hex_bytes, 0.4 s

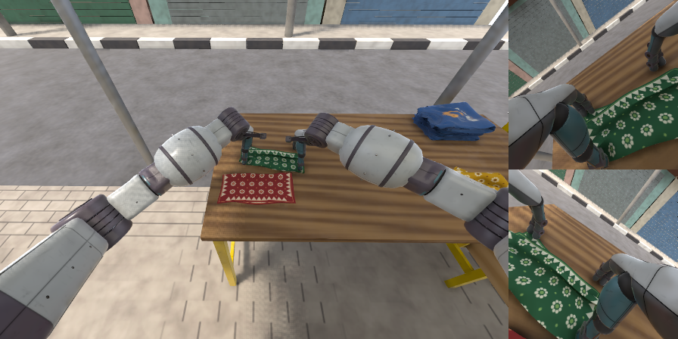R 190 597 616, 0 100 0, 2 0 100, 105, tips 22 -6 153, 30 120 155, 6 119 154. L -35 596 641, -1 100 0, -11 0 -99, 90, tips 21 -3 155, 30 -112 155, 6 -116 154. Base. Head 0 48. Camera 1417, 0 74 67, 100 0 0

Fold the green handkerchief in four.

7F07F17A870B7F388D2667F38097FB80080080080180880C7EE7F37BC8E28067A13627FF80E7FC800800800800800800800800800800800
